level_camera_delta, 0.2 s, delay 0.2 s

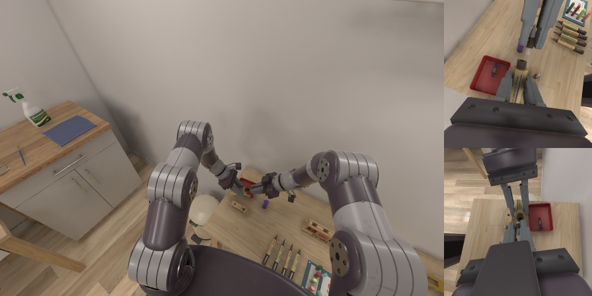R 145 710 414, -62 75 22, 33 -1 94, 12. L 90 761 440, 64 73 -24, -33 -1 -94, 27. Base. Camera 845, 0 73 69, 100 0 0

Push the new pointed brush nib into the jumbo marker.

R501501503503500508488 L504499495499500497473 B500500500
